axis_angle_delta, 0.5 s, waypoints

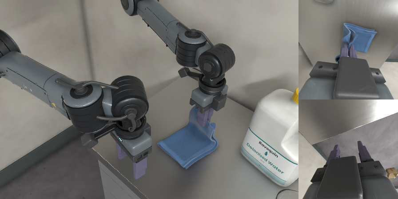R 378 -105 952, 0 0 -100, 99 -17 0, 58. L 408 160 921, 0 0 -100, -14 -99 0, 7. Base. Camera 671 -366 1521, -50 54 -68, 73 69 2

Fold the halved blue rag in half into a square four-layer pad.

right rotation: -0.01 0.72 -0.69 0.1
left position: -0.7 -5.8 -3.8; rotation: 0.01 0.04 -1.00 2.1; gripper: 0.7
base: 0.0 0.0 0.0
